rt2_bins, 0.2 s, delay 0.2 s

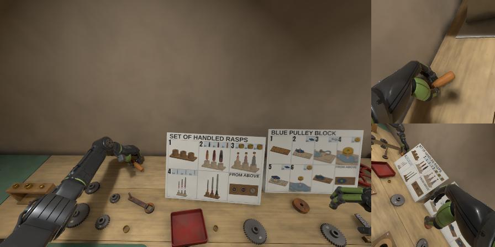R 271 -420 255, 22 12 -97, 84 48 25, 48, tips 15 16 124, 24 78 125, 6 79 125, -10 41 65, -21 39 60. L 643 266 29, -1 0 -100, -77 64 0, 16, tips 15 -31 124, 24 -63 126, 7 -61 126, -9 -40 59, -21 -40 54. Base. Camera 111 -3 657, 82 -1 -57, -2 -100 0

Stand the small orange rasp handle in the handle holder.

0 128 128 128 128 128 128 128 128 128 128 128 128 128 128 128 128 128 128 128 128 128 128 118 120 158 138 109 118 251 128 128 128 128 128 128 128 128 128 127 127 127 128 127 127 128 128 128
